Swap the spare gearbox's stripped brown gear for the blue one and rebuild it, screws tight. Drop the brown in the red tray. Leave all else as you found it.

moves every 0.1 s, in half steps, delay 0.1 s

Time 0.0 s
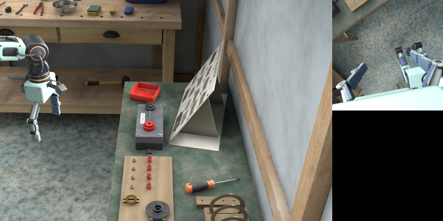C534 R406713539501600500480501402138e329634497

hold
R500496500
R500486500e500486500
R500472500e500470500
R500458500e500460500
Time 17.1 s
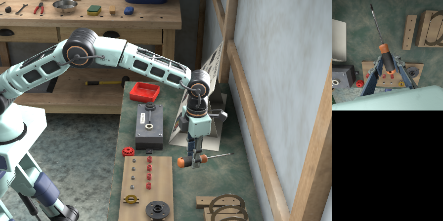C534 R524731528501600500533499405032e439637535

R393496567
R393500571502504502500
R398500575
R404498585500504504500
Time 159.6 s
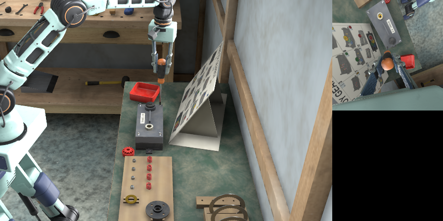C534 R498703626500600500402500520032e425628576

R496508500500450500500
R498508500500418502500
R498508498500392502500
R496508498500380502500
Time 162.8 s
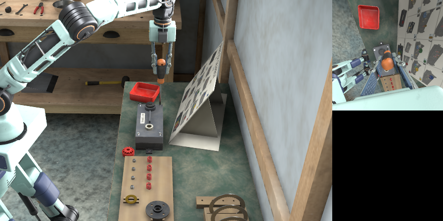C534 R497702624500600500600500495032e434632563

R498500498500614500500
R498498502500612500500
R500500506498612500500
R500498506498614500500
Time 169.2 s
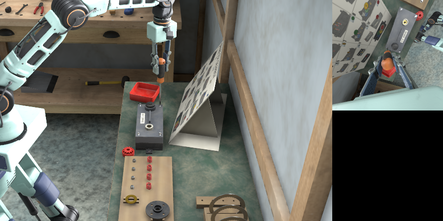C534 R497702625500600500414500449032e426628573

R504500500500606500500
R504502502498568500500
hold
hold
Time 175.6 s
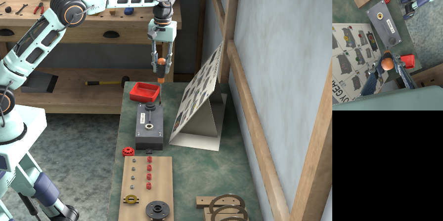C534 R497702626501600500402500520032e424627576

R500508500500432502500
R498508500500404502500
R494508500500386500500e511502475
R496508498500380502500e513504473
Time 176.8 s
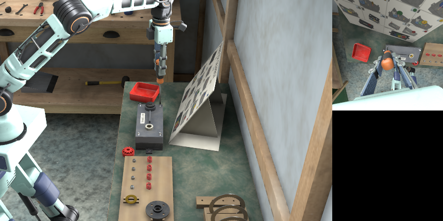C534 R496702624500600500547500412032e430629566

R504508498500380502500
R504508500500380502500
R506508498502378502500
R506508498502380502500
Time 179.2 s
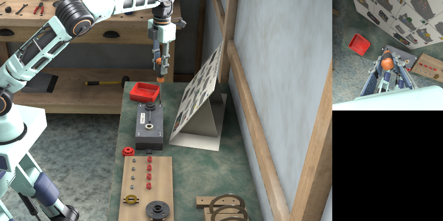C534 R497701624500600500553500415032e431630565

R500500506498612498500
R500498502500614498500
R500498502500614498500e493494510
R504500502500614500500
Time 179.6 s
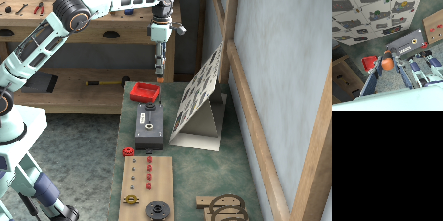C534 R496701625500600500471500404032e428628570

R504502502500614500500
R500500502500616498500
R502500502498614498500
R504500500500612500500
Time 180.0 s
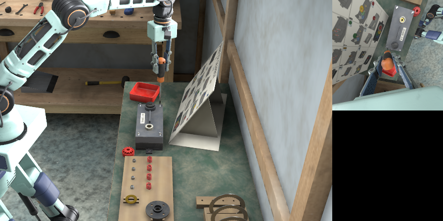C534 R497701625500600500409500460032e426628573

R504502500500588500500
R502500498500544500500
hold
hold
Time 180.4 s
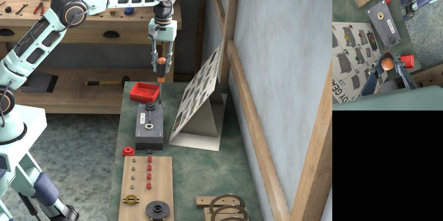C534 R498701626500600500402500519032e425628576

R500506500
R500510500500496500500
R498510500500476500500
R498508500500448500500
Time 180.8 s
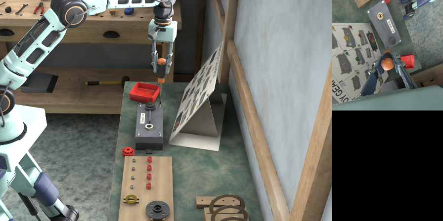C534 R498702625500600500402500519032e425628576

R498508500500418502500
R498508500500392502500e513506479
R498508500500382502500e511506475
R498508498500380502500e513506477
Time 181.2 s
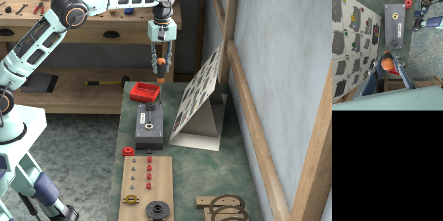C534 R497702626500600500407500463032e426628573

R498508498500380502500
R500508494502378502500
R500508494502378502500
R500508496500378502500
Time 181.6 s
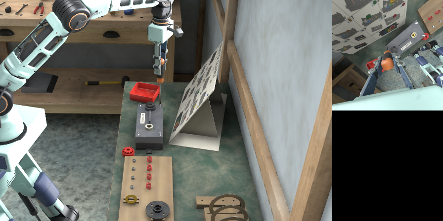C534 R496702625500600500470500405032e428628569

R500508496500380500500
R502508496500380502500
R504508496500378502500
R506508498500378502500e521518481
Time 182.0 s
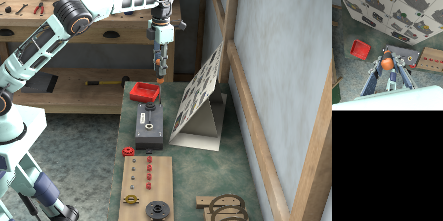C534 R496702624501600500557500418032e431629565

R502508498500378500500e521518479
R502508498500380500500e517514483
R506508500500380502500e517518487
R506508500500380502500e519520489
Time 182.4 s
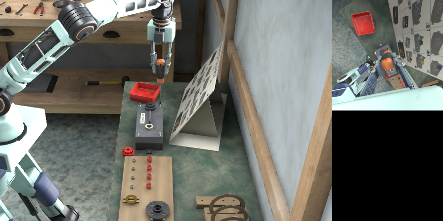C534 R497702624501600500600499493032e434632561

R506508502500380502500e517520487
R502508504500380500500e517520489
R504508506500378502500e513522489
R504508502502380502500
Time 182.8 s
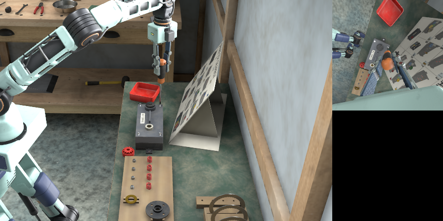C534 R498702624501600499568500574032e438636560

R502508502502380502500
R502508504502386502500
R502508504500430502500
R500508502500474500500
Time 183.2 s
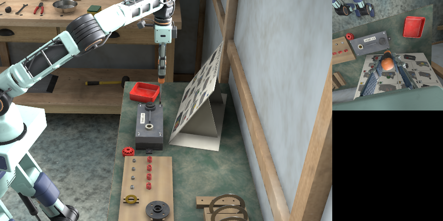C534 R498702624500600500487500599032e440640559

R500508500502494500500
hold
hold
R500492502
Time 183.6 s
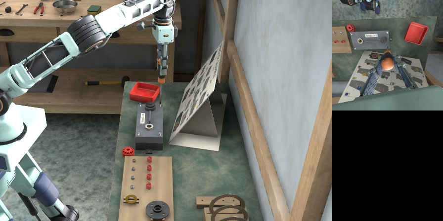C534 R498702624500600500476500597032e441640558

R500474502
R500444500
R500428498
R496440498494504498500
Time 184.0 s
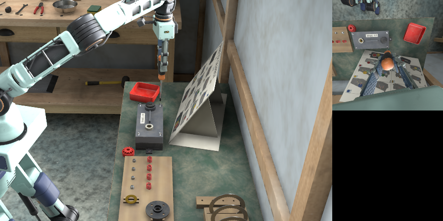C534 R498696624500600500475500597032e440639560

R496464490488508499500
R489500475478516497500
R478534461466526494500e495496512
R470558451453534488500e495498514
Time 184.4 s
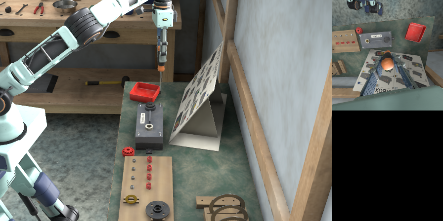C534 R497688622501600492482508598032e437637565

R465564444447536485500
R469562441443536479500
R473550441444532471500e482498549
R477538445446524463500e467486556
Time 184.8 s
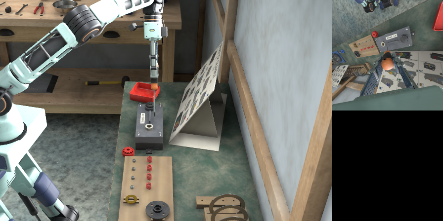C534 R490701610506589455511545589032e435637570

R480526451448516455500e463486558
R482516461453506448500e461488560
R489508473459498444500e459490558
R493502486465488442500
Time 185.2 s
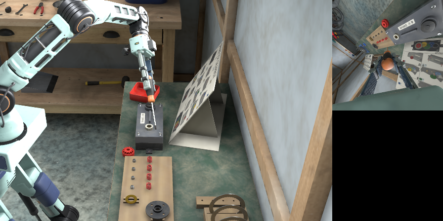C534 R486708599524560424541565564032e428634582

R498502502471478441500
R497506518479468441500
R494504530489460444500e462502548
R490506545498452450500e454500550
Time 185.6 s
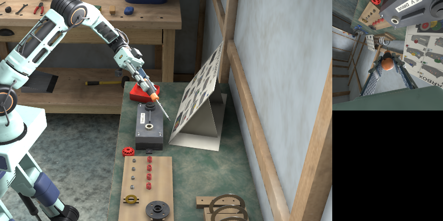C534 R485709599556525421559554559032e421634592

R485514559504448456500e460504548
R477526569512444463500e470512540
R468536574517438471500e476514533
R454544576521436481500e480514531
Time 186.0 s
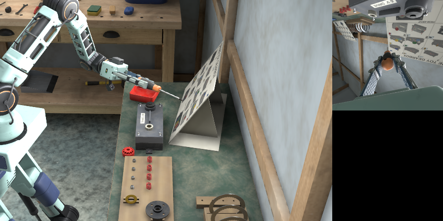C534 R482712611587502450547533582032e412635602

R444550579526436491500e483516529
R434558577528438501500
R427564570528440509500
R437572555522452509500
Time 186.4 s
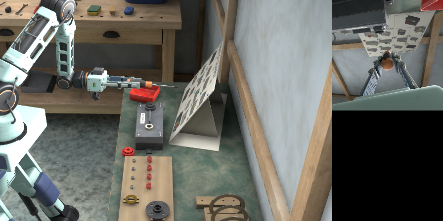C534 R469723628600499496504513599032e408639608

R454580540516466507500e494564548
R479594521508482504500e475582565
R492604508e469596568
R498592502
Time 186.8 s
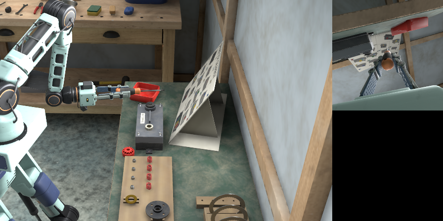C534 R459741636597503524476500597032e405652619

R500576498
R502550498e497546516
R502528498500500502518e493524510
R500512498e490508506
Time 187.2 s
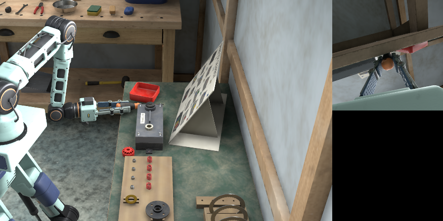C534 R459758637597503524476500597032e403669627

Re496502502
hold
hold
hold
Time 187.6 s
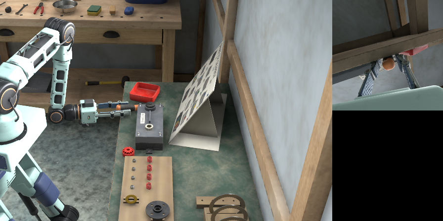C534 R459759637597503524476500597050e402670627

R500484502
R500464502
R498436500
R500412498
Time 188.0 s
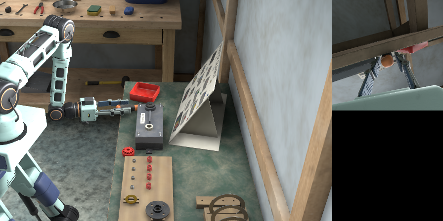C534 R459756637597504524476500597050e402666626

R502406494500502500500
R507414488498506498472
R520434467498518498500
R533454442498532500500
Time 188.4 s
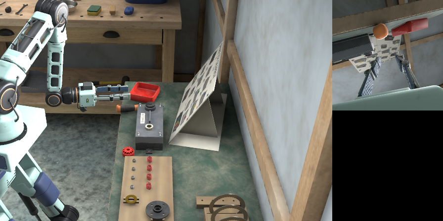C534 R459737636597504522478500597050e399646619

R548468418498546502500
R553472399498554502500
R550476385498562506500
R540482382501564512500
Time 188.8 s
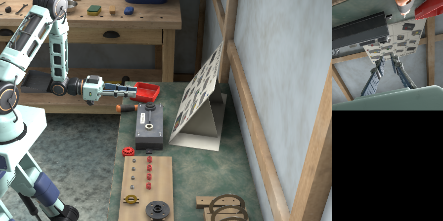C534 R469728619599506491509502600022e402637611

R526488383505566516500
R512496385507566520500
R499506396513566525500
R490512410519564527500
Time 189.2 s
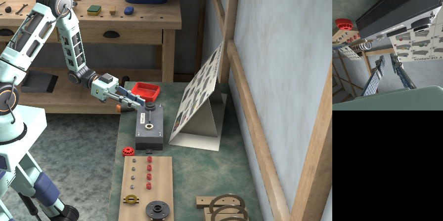C534 R476726594583517446554504584022e408631601

R481518431527560527500
R478524451533556528500e531480436
R477526473539552528500
R482526491545548528500
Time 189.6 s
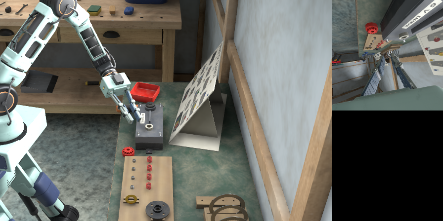C534 R473729578545544423584506553022e415626589

R489522513551544523500
R501516530555540519500
R516506547561536515500
R531496561563530509500
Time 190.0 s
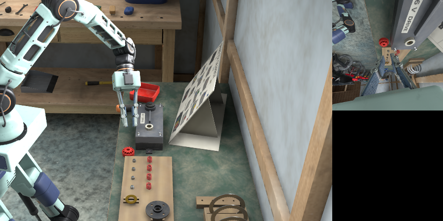C534 R471734580510577436596509525022e419623575

R547478566562526501500
R561468567562522495500
R561468557554518493500
R548482544542514494500
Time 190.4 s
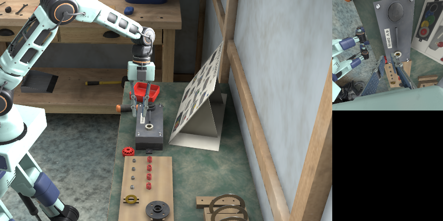C534 R480730594498597477599504509022e421620562

R534508530528508495500
R517532515514504497500
R506538506506502498500
R502530500
